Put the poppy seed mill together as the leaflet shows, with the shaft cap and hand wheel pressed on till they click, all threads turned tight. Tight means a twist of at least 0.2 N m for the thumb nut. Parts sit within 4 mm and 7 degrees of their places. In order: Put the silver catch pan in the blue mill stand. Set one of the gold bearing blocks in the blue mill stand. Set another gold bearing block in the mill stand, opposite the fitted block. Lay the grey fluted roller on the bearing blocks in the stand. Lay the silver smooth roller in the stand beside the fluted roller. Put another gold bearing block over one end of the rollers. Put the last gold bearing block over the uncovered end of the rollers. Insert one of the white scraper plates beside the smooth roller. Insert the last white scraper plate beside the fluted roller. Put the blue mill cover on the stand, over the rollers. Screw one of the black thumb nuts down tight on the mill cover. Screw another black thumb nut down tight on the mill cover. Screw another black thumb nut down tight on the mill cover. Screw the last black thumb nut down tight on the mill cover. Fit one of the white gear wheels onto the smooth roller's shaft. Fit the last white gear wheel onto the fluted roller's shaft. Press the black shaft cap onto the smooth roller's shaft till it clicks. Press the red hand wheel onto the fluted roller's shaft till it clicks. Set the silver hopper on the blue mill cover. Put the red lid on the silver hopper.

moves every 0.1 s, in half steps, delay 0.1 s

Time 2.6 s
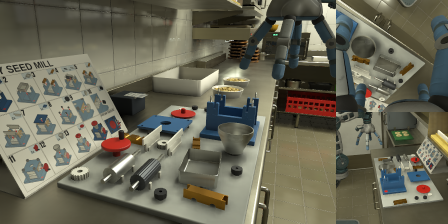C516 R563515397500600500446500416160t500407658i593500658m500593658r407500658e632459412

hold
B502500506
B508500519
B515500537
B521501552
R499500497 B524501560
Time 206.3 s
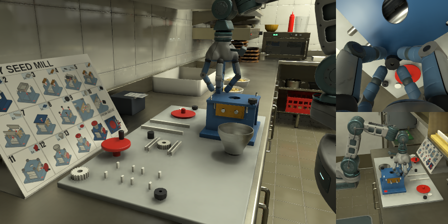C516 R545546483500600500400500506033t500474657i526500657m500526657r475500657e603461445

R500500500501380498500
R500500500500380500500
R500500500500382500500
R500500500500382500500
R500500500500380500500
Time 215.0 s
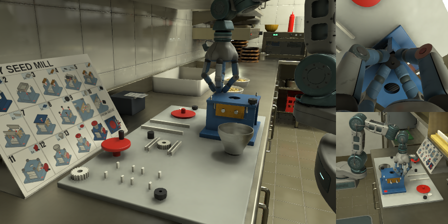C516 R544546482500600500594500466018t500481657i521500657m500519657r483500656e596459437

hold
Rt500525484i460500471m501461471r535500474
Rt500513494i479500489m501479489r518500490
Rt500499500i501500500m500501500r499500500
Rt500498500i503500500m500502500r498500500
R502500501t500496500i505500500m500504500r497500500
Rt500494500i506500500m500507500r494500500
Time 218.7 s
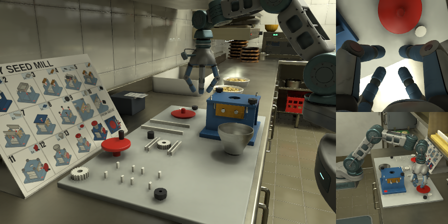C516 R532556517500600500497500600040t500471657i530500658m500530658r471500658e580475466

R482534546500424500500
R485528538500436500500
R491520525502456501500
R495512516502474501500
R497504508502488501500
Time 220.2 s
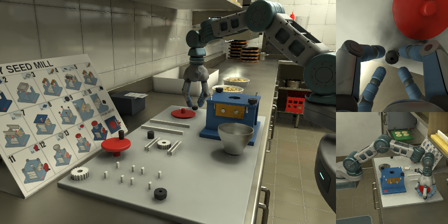C516 R528573526500600500433500574040t500471657i530500658m500530658r471500658e575487475

R501516498
hold
R500500500
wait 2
Rt500505500i494500500m500494500r506500500
hold
Rt500505500i494500500r506500500
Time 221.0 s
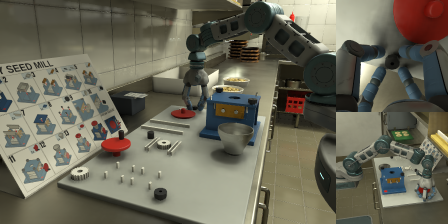C516 R528575526500600500433500574036t500473657i528500658m500528658r473500658e575488475

Rt500505500i494500500m500494500r506500500
Rt500505500i494500500m500494500r506500500
Rt500505500i494500500m500494500r506500500
Rt500501500i498500499m500498499r502500499
Rt500506497i488500494m500489494r512500494
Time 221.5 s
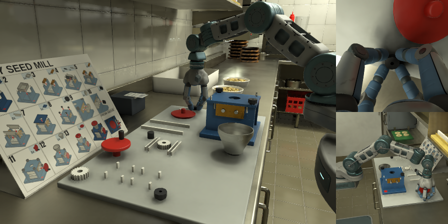C516 R528575526500600500433500574024t500479658i521500659m500522659r479500659e575488475

Rt500513493i478500488m500479488r522500488
Rt500518490i472500483m500472484r528500483
R500498500t500516491i473500484m500474485
R500492500
R503482495500492500500
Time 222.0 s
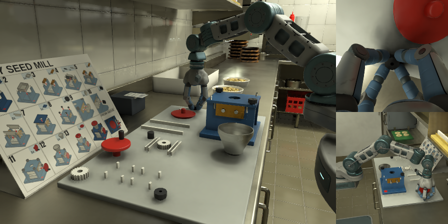C516 R529575526500600500433500574020t500481656i519500657m500520657r481500657e575487475

R512470486500480500500
R523458472500464500500
R535448461500444500500e547458471
R543444449500428500500
R551444440498416499500
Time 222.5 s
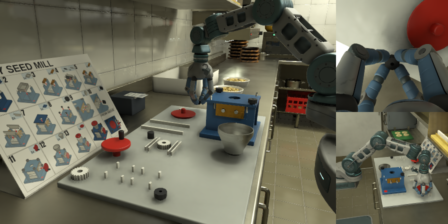C516 R533566521500600500416499554020t500481656i519500657m500520657r481500657e581480471

R552446436498410499500
R553446434498410499500
R554446435498410499500
R553448434499410497500
R553452434499410497500
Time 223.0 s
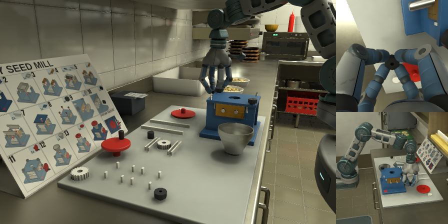C516 R546552504499600501403499477020t500481656i519500657m500520657r481500657e599467457

R553456434498410499500
R554462435498408499500
R553468437498408499500
R552472436499410497500
R552474436499410497500
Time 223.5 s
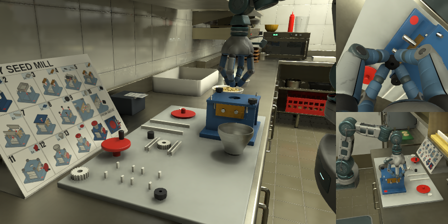C516 R560541487499600501452500412020t500481656i519500657m500520657r481500657e617460444

R549476439498416499500
R544478447498426499500
R533484460498442499500
R520490473498462499500
R513494484498480499500
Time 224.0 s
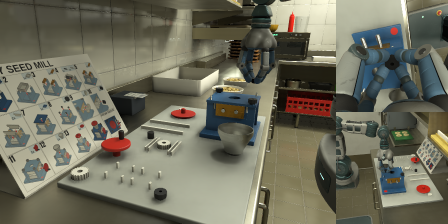C516 R573535471499600501524501403020t500481656i519500657m500520657r481500657e634459433

R504496493498492499500
hold
R499500502
hold
hold
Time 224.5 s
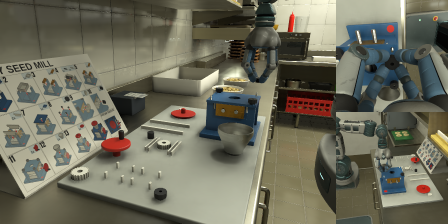C516 R574534470500600500530500405020t500481656i519500657m500520657r481500657e635459433

R500506500
R500512500
R500522500
R500532500
R500534500
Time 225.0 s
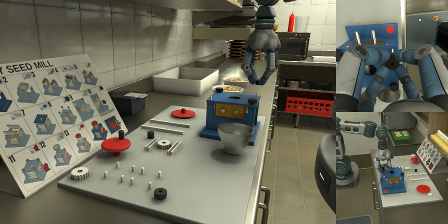C516 R574537470500600500530500405020t500481656i519500657m500520657r481500657e634459433

R500530500
R500520500
R500512500
hold
hold
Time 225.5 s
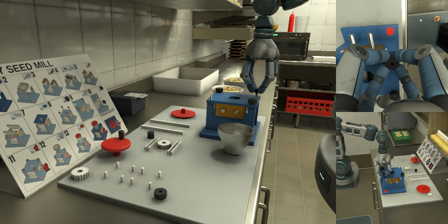C516 R574543470500600500530500405020t500481656i519500657m500520657r481500657e633459434

R500500500
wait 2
R500504500t500514493m500474485
R500508500
R500510500
R500508500
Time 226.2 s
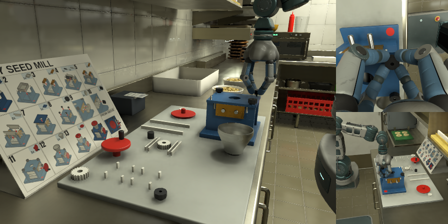C516 R574544470500600500530500405020t500481656i519500657m500520657r481500657e633459434

hold
R502504501
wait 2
R502504501500548500500
R502504501500598500500e501500506
R502504501500620500500
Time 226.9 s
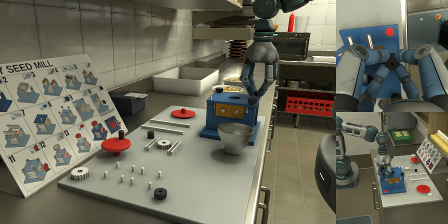C516 R574545470500600500507500400020t500481656i519500657m500519657r481500657e633459434

R502504501500622500500
R502504501498622499500
R503504499500620500500
R501504498500620500500
R501502498498622499500
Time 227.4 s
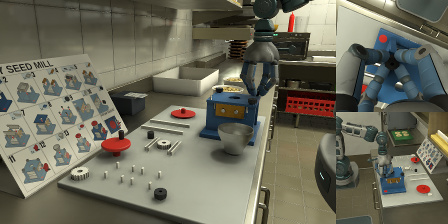C516 R574545470499600501414500448020t500481656i519500657m500519657r481500657e633458434

R501502498498622499500
R501504498498620499500
R501504498500620500500
R501502498500622500500e501500503
R500502500498622499500
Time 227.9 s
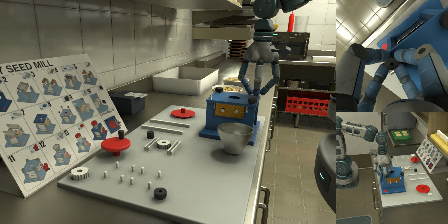C516 R574545470500600501416499554020t500481656i519500657m500519657r481500657e633459433

R500502500498620499500
R498502499500620500500
R498502499500620500500
R500502500500620500500
R500502500500620500500
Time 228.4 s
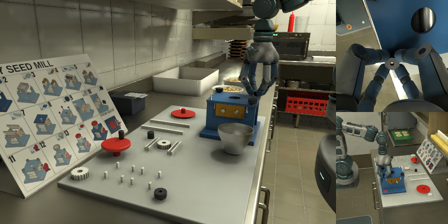C516 R574545470500600500510500600020t500481656i519500657m500519657r481500657e632459433

R500502500500620500500
R499502502500620500500e499500502
R499502502500620500500
R499502502502620501500
R499502502500620500500
